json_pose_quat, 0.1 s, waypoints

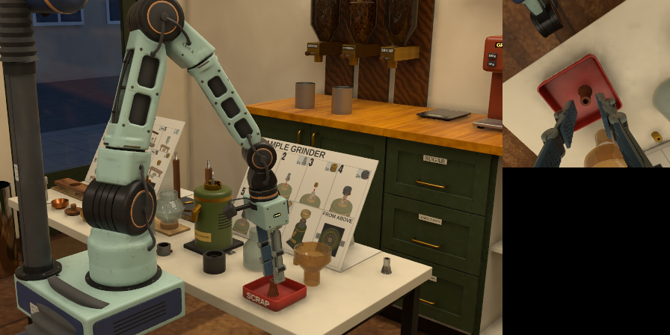R 366 -98 65, 13 -4 -99, 28 96 -1, 34. Base. Camera -605 -959 656, 70 67 -26, 69 -72 0
{"arm": {"position": [0.366, -0.098, 0.065], "rotation": [0.069, 0.143, 0.987, -0.013], "gripper": 0.034}, "base": [0.000, 0.000, 0.000]}

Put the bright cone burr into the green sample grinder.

{"arm": {"position": [0.399, -0.134, 0.123], "rotation": [0.066, 0.143, 0.987, -0.010]}}
